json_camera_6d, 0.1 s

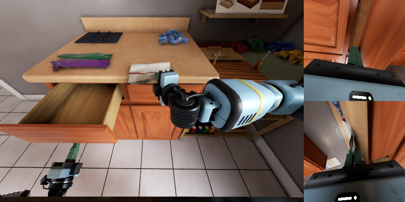R 24 -100 414, -27 -59 76, 0 79 62, 4. L -335 191 454, 1 -84 54, -1 -54 -84, 0. Base. Head 0 49. Camera 1157, 0 -66 -75
{"right": {"position": [0.024, -0.100, 0.414], "rotation": [0.962, -0.171, 0.211, 0.004, 0.786, 0.619], "gripper": 0.004}, "left": {"position": [-0.335, 0.191, 0.454], "rotation": [-1.000, 0.000, 0.013, -0.010, -0.540, -0.841], "gripper": 0.000}, "base": [0.000, 0.000, 0.000], "head": [0.001, 0.848]}

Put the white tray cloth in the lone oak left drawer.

{"right": {"position": [0.024, -0.100, 0.414], "rotation": [0.962, -0.172, 0.213, 0.004, 0.785, 0.619], "gripper": 0.006}, "left": {"position": [-0.335, 0.190, 0.443], "rotation": [-1.000, 0.010, 0.018, -0.021, -0.509, -0.860], "gripper": 0.000}, "base": [0.000, 0.000, 0.000], "head": [0.003, 0.848]}
